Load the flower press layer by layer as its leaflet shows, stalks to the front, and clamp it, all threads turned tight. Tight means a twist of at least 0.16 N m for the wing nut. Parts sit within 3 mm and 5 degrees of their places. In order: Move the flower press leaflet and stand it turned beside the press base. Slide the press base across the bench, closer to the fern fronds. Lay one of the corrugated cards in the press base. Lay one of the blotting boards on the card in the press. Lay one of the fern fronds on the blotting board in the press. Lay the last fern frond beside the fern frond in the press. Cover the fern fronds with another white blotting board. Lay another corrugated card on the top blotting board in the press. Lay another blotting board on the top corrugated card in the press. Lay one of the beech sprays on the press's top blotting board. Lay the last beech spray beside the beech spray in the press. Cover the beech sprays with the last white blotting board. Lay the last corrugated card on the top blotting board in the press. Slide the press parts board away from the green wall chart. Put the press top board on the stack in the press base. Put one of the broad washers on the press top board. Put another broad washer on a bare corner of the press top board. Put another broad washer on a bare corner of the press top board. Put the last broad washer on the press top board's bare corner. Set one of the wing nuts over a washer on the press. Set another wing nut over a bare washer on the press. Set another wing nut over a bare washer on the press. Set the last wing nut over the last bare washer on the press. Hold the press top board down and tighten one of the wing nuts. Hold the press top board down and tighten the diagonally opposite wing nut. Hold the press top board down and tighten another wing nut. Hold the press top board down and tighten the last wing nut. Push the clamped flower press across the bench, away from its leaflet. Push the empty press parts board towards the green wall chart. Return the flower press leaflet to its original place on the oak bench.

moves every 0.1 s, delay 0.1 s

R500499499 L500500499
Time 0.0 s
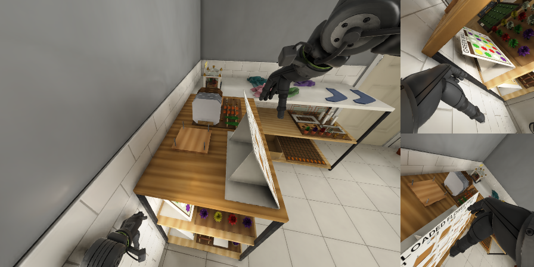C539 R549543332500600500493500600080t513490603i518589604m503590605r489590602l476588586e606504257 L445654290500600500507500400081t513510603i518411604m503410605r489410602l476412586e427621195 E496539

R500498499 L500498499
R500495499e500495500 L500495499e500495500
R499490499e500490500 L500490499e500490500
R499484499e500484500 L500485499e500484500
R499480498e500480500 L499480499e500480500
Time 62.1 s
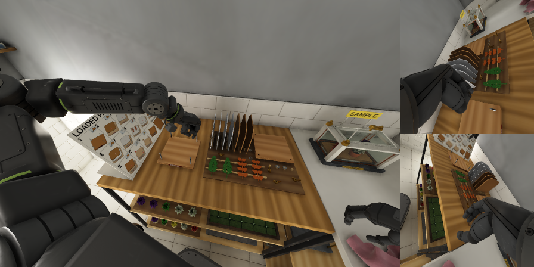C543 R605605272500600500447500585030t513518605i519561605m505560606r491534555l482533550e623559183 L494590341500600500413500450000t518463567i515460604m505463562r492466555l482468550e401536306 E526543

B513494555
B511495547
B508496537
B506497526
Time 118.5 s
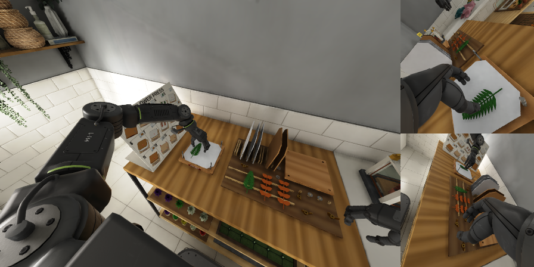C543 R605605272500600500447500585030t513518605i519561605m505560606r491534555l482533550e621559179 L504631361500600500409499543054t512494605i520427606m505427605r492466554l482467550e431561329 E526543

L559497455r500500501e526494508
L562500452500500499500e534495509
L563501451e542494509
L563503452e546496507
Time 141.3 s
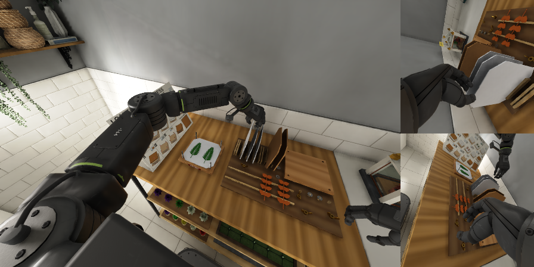C543 R605605272500600500447500585030t513518605i519561605m505560606r491534555l482533550e621559179 L561596368519587546409498542016t512475604i520447605m505446605r492467555l482467550e463557333 E526543

hold
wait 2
L498499500
L497500500
hold
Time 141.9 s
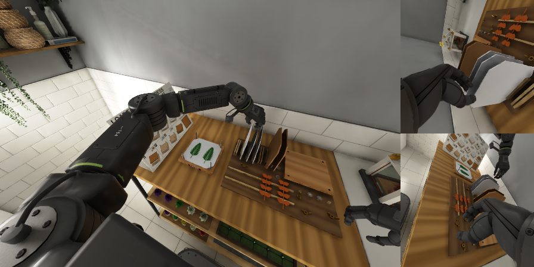C543 R605605272500600500447500585030t513518605i519561605m505560606r491534555l482533550e621559179 L561596368519587546409498542017t512475604i520447605m505446605r492466556l482467550e463558333 E526543

hold
hold
L499503500
L500508499500500501500
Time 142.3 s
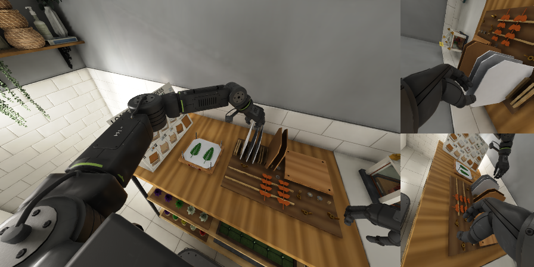C543 R605605272500600500447500585030t513518605i519561605m505560606r491534555l482533550e621559179 L560597368519587546409498542017t512475604i520447605m505446605r492466556l482467550e463558333 E526543

L500514499501500501500
L501517499501500502500
L500517499
L500513499
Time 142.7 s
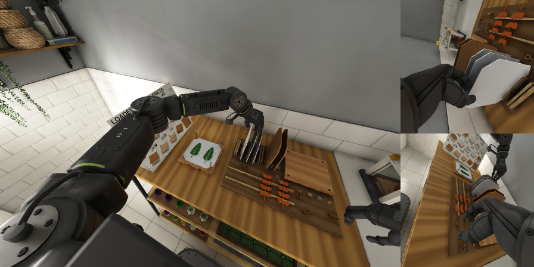C543 R605605272500600500447500585030t513518605i519561605m505560606r491534555l482533550e621559179 L561602368518587547409496542016t512475604i520447605m505446605r492466556l482467550e464560333 E526543

L499511499500500501500
Li500499500m501500501
Li500498500
hold
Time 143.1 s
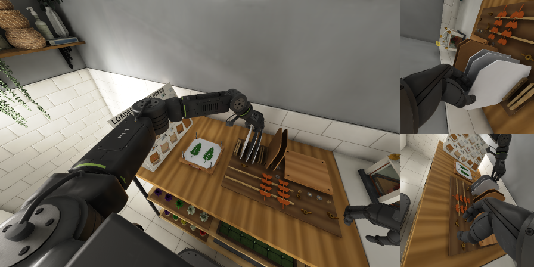C543 R605605272500600500447500585030t513518605i519561605m505560606r491534555l482533550e621559180 L562602368519586547409497542015t512475604i519448605m504447605r492466556l482467550e465561334 E526543

hold
Lt500497500i501500501m502501501
Lt500495500i501503501m502503501
Lt500495500
Lt500495500i500505500m501503501
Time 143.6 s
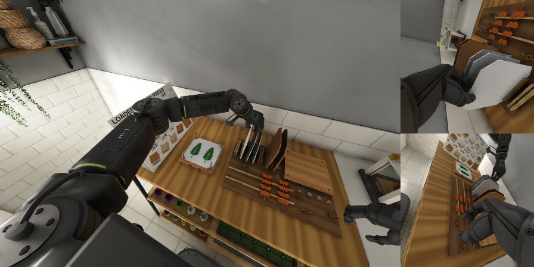C543 R605605272500600500447500585030t513518605i519561605m505560606r491534555l482533550e621559180 L562602369519586547409497542008t512472604i520451606m504451604r492466556l482467550e465561334 E526543

Lt500495500i500506500m501503501
Lt500495500i500505500m501502501
Lt500495500i500504500m501501502
Lt501495498i499502499m501497501
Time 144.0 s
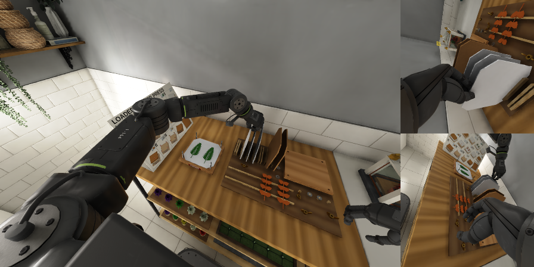C543 R605605272500600500447500585030t513518605i519561605m505560606r491534555l482533550e621559180 L562602369519586547409497542000t512469605i520457606m504457603r492466556l482467550e465561334 E526543

Lt502487495i498505497m501500499r500500498l500500498
Lt502480491i497509495m500503497l501500498
Lt503479490i498509495m500504498r500500497
Lt503478490i498510495m500504499l501500498
Li498509496r500500498
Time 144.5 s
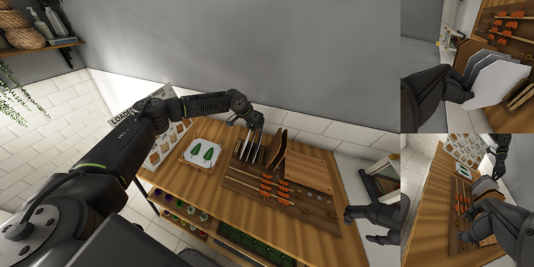C543 R605605272500600500447500585030t513518605i519561605m505560606r491534555l482533550e621559180 L562603369519586547409496542000t512468604i520459605m504459601r492466553l483467548e465561334 E526543

Lr500500498l500500498
Lr500500498l500500498
hold
L497508501r500500498l500500498
L497504501
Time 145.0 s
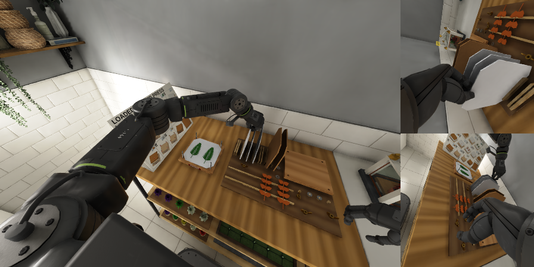C543 R605605272500600500447500585030t513518605i519561605m505560606r491534555l482533550e621559180 L562602369518586547409496542000t513468604i521459605m504459602r492466550l482467545e465561334 E526543

L498496501
L498480501r500499498l500499499e503486501
L498461500e502478501
L498440498t501481493i496509496l500499499e503470500
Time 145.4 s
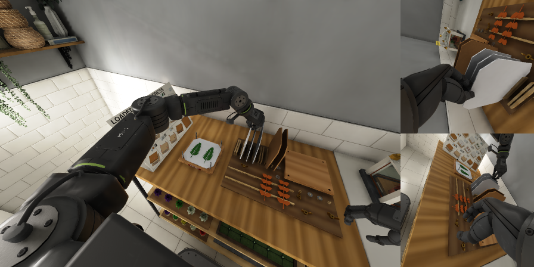C543 R605605272500600500447500585030t513518605i519561605m505560606r491534555l482533550e621559179 L561597368517587547409495542000t513467604i522458605m504458603r492466548l482466544e464557333 E526543

L498428497t502479491i495510495m500506497r500499499l500499499e505466498
L497425498501501501500t501486495i497507497m500504498e507464496
L494430498503503501500m500505498l500499499e507466496
L487451495507507503500i499508497r499499499
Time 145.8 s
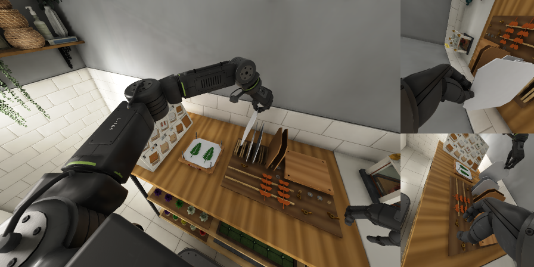C543 R605605272500600500447500585030t513518605i519561605m505560606r491534555l482533550e621559179 L561571368517586548410494543000t513467604i520458605m505457603r492465547l482465543e466544332 E526543

L479475492512511504500m500505497
L469502489518516506500t501485494m500506497
L462521487522520507500t502483493i497508496m499507496
L458533486524523509500t502481492i497509496m499508496
